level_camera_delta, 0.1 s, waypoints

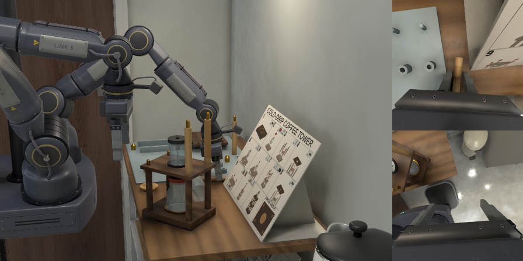R -178 419 1286, 0 100 0, -1 0 -100, 110. L 71 688 1799, 17 99 0, -1 0 -100, 27. Base. Camera 712, 0 28 96, 100 1 0

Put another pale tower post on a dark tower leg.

R500500500 L501506500500501499500 B500499500
